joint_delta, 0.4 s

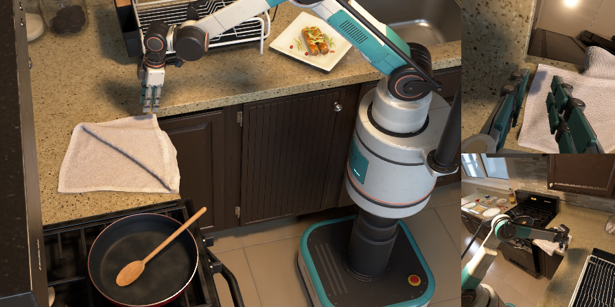R joints 22 50 126 4 80 -23, 752 -278 982, 18 0 -98, 0 100 0, 35. Torso joints 182. Camera 892 1272 2446, -17 -65 -74, -97 25 1

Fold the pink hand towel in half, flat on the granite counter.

R494534517498501548500
